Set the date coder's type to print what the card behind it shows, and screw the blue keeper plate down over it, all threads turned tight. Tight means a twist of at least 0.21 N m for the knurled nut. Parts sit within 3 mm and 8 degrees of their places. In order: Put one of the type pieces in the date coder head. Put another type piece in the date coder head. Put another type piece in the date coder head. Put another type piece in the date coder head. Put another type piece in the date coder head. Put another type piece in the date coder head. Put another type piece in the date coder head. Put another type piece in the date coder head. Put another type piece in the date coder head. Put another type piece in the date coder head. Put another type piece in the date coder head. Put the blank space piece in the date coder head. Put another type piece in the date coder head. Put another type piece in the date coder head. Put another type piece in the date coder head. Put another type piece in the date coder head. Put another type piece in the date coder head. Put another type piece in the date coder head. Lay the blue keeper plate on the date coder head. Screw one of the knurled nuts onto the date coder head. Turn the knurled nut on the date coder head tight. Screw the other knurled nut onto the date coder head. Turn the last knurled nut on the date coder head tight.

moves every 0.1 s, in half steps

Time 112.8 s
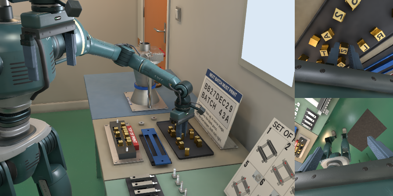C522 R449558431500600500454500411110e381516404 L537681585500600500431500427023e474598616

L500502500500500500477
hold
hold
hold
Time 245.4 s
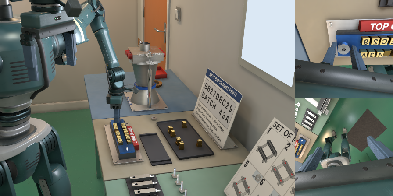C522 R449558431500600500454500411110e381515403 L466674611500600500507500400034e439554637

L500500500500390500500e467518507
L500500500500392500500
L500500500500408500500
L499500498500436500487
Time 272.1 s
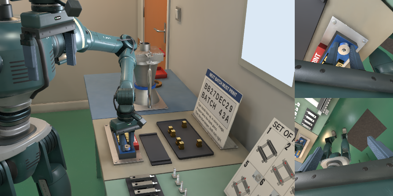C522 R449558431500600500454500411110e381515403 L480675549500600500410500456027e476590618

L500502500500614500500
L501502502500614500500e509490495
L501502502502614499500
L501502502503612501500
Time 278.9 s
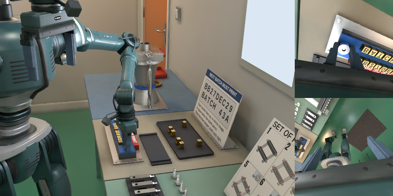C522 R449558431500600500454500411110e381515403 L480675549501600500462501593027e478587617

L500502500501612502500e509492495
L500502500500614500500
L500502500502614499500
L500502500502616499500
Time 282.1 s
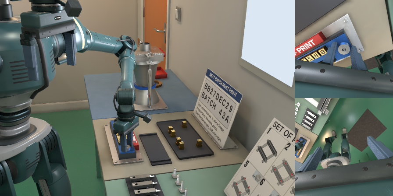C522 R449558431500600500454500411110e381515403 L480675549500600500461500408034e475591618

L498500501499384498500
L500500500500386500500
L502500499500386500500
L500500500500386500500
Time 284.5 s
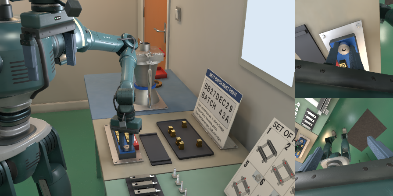C522 R449558431500600500454500411110e381515403 L480675549500600499409500541026e477588617

L501500502502612499500
L501500502502614499500
L501500502501614502500
L501500502501614502500
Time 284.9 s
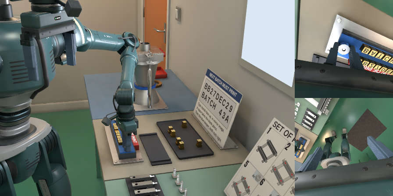C522 R449558431500600500454500411110e381515403 L480675549500600499472501596026e478587617

L500500500502616499500
L502500499502616499500
L502500499502614499500e510490494
L502500499500614500500
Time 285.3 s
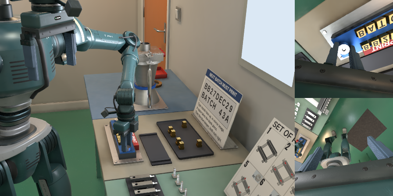C522 R449558431500600500454500411110e381515403 L480675549500600500556500583026e479585616

L502500499500610500500
L500500500500596500500
L500500500500574500500
L500500500500540500500
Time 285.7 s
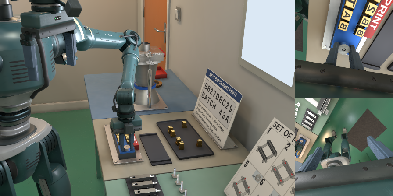C522 R449558431500600500454500411110e381515403 L480675549500600500595500532026e480584615

L500500500500514500500
hold
hold
L500500500500470500510
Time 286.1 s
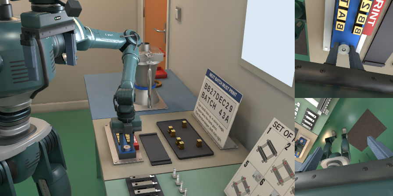C522 R449558431500600500454500411110e381515403 L480675549500600500598500520026e480584615

L500500500500440500508
L500500500500414500500
L500500500500398500500
L500500500500390500500
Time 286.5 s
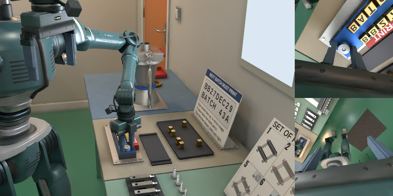C522 R449558431500600500454500411110e381515403 L480675549500600500569500573034e479585616

L500500500500388500500e500502500
L500500500500388500500
L500500500500386500500
L500500500500386500500
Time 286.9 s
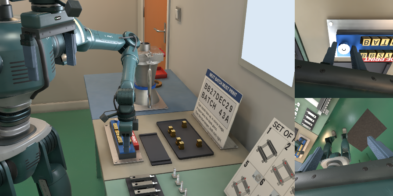C522 R449558431500600500454500411110e381515403 L480675549500600500489500599034e479586616

L500500500499390498500
L500500500499388498500
L500500500500388500500
L500500500500388500500
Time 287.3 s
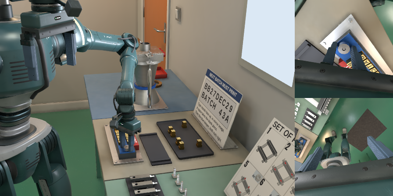C522 R449558431500600500454500411110e381515403 L480675549500600500418500557034e477588617

L500500500500388500500
L500500500500388500500
L500500500499388498500e498500501
L500500500499388498500
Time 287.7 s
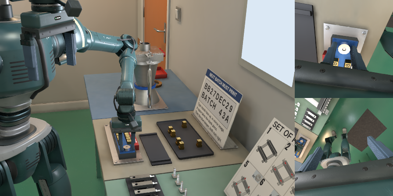C522 R449558431500600500454500411110e381515403 L480675549500600500403500475034e476589618

L500500500500390500500
L498500501500388500500
L500500500499388498500
L500500500500386500500
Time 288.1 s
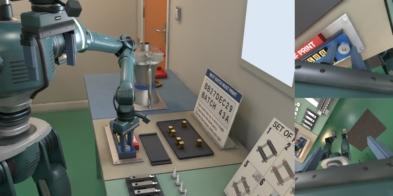C522 R449558431500600500454500411110e381515403 L480675549500600500455500411034e475591618

L500500500500388500500
L500500500500388500500
L500500500500390500500
L500500500500388500500e498502501
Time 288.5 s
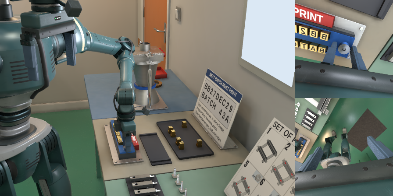C522 R449558431500600500454500411110e381515403 L480675549500600500528500404034e473593619

L500500500499390498500
L500500500499406498500
L500500500500436500487
L502500499500506500500
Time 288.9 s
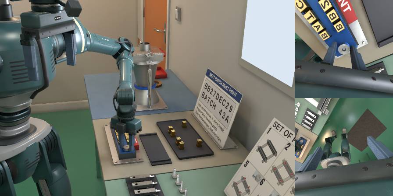C522 R449558431500600500454500411110e381515403 L480675549500600500588499452031e472593619

L500500500501572502500
L500500500501602502500
L500500500500606500500
L500500500500606500493
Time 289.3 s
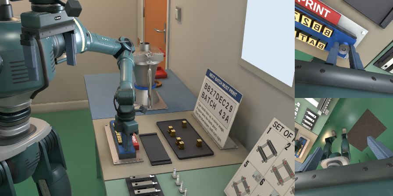C522 R449558431500600500454500411110e381515403 L480675549500600500540500408025e473592619

L500500500500608500504e508490498
L500500500500608500500
L500500500500606500500
L500500500500606500500
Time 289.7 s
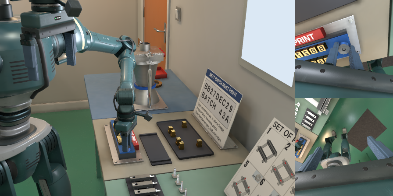C522 R449558431500600500454500411110e381515403 L480675549500600500460500408025e475591618

L500500500500606500500
L500500500500606500500
L500500500502608499500e510490497
L500500500502606499500
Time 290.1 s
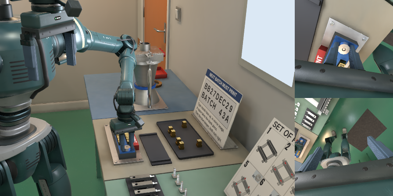C522 R449558431500600500454500411110e381515403 L480675549500600500410500456025e476589618

L500500500500606500500
L500500500500608500500
L500500500500604500500
L500500500500496500500
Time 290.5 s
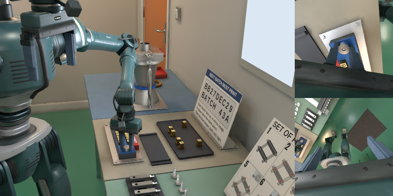C522 R449558431500600500454500411110e381515403 L480675549500600500406500534026e477588617

L500500500500452500490
hold
hold
L500500500500500500504
hold
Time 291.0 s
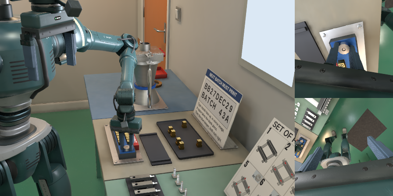C522 R449558431500600500454500411110e381515403 L480675549500600500403500524025e477589617

L500500500500510500500
L500500500500524500500
L500500500500522500500
L500500500500512500500
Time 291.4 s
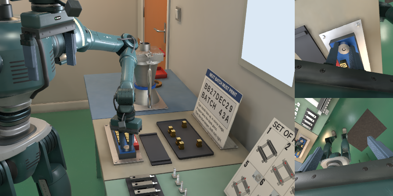C522 R449558431500600500454500411110e381515403 L480675549500600500406500533026e477589617

hold
hold
L500500500500504500516
hold
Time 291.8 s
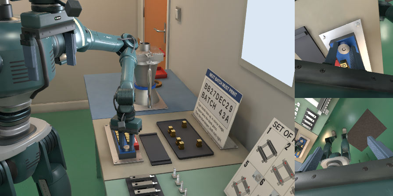C522 R449558431500600500454500411110e381515403 L480675549500600500406500535029e477588617

hold
hold
L500498500
L500490500
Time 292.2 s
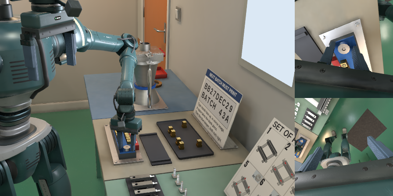C522 R449558431500600500454500411110e381515403 L480674549500600500407500536042e477588617

L500476500
L500456500
L502438499500498500538
L505418497500492500500
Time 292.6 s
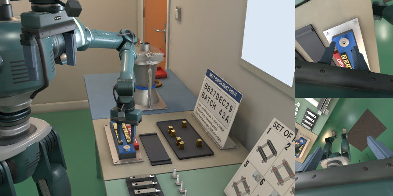C522 R449558431500600500454500411110e381515403 L481663548500600500406500535046e476584619

L510406494500486500500
L516410491500482500500
L520420491500478500500
L520432491501476502500
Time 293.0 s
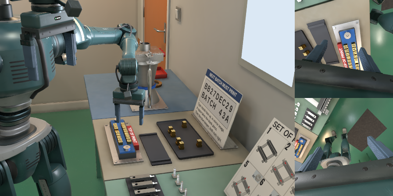C522 R449558431500600500454500411110e381515403 L484644547501600499402501521080e476578621

L517450490501478502500
L514468492500484500500
L510482497500492500500
L503492498500496500500
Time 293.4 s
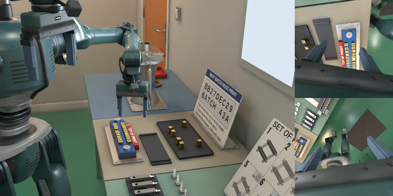C522 R449558431500600500454500411110e381515403 L487637545500600500401500511080e477577620

hold
hold
hold
hold
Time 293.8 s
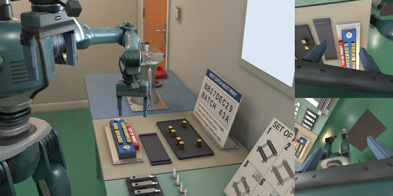C522 R449558431500600500454500411110e381515403 L487637545500600500401500510080e477577620

hold
hold
hold
hold
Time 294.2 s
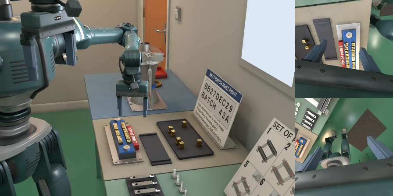C522 R449558431500600500454500411110e381515403 L487637545500600500401500510080e477577620

done
